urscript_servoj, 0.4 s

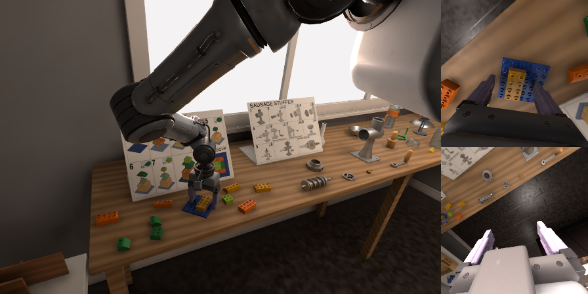R joints -25 134 32 114 -71 35 142, 428 -346 544, 0 0 -100, 0 -100 0, 94. L joints 18 49 -49 81 -59 -35 70, 365 358 26, 0 0 -100, 43 90 0, 79. Torso joints 699. Base. Camera -302 386 595, 88 -10 -46, -9 -99 5
servoj([-0.4278, 2.3322, 0.5553, 1.9939, -1.2454, 0.6069, 2.4712]) # right
rq_move(0) # right
servoj([0.3190, 0.8477, -0.8610, 1.4153, -1.0220, -0.6042, 1.2221]) # left
rq_move(41) # left
set_torso([0.699])
set_base([0.000, 0.000, 0.0000])

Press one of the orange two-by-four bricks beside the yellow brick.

servoj([0.3268, 0.8732, -0.8527, 1.4827, -1.0767, -0.6133, 1.2403]) # left
